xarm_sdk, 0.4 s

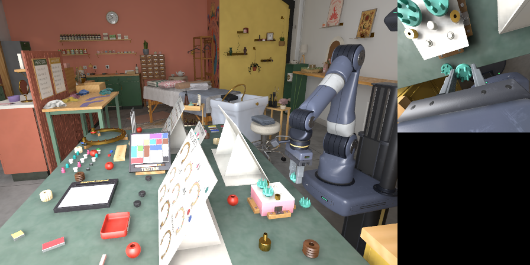R 360 131 89, 0 0 -100, -10 -100 0, 36. Base. Camera 889 854 547, -21 -93 -31, -97 23 -3
arm.set_servo_cartesian([360.0, 130.8, 88.8, 179.9, -0.3, -5.5])
arm.set_gripper_position(281)
base.move(0.0, 0.0, 0.0)

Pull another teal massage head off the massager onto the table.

arm.set_servo_cartesian([350.0, 131.2, 23.6, 180.0, 0.0, -5.5])
arm.set_gripper_position(6)
